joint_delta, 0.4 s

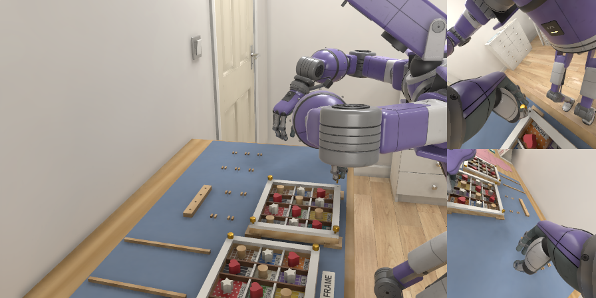R joints 118 64 -82 126 84 -59 14, 452 -134 106, -1 -1 -100, 64 77 -1, 20, tips 15 29 124, 24 64 125, 7 64 125, -10 41 66. L joints 132 55 -106 137 115 -51 -44, 290 65 74, 0 -1 -100, 41 91 -1, 4, tips 15 -36 124, 24 -55 126, 6 -56 125, -10 -42 56. Torso joints 370. Base. Camera 289 1052 531, 29 -89 -37, -96 -29 -5

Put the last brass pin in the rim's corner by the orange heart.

R500500500500500500500501t500500500i500500500m499500500r500500500 L489501493500486506498496t502487496i499508497m499505498r500500500 B500500500
